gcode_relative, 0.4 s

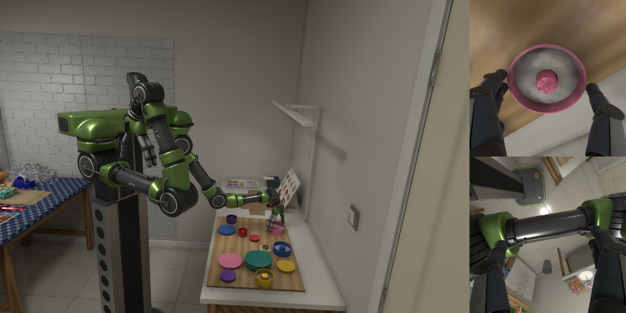R 271 -205 1460, 0 0 -100, 100 0 0, 126, tips 0 -75 146, 12 74 147, -12 74 147. L 461 701 851, 0 0 -100, 25 97 0, 126, tips 0 72 146, 12 -71 147, -12 -71 147. Base. Camera 1042 -834 1742, -49 83 -27, 85 52 4

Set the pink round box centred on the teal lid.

T2 G91 G1 X0.1 Y-0.2 Z-4.4 A0.0 B0.0 C0.0 S112.8
T2 M100 (thumb) 0.0 -6.3 0.3
T2 M100 (index) 0.0 4.5 -0.2
T2 M100 (middle) 0.0 8.7 -0.2
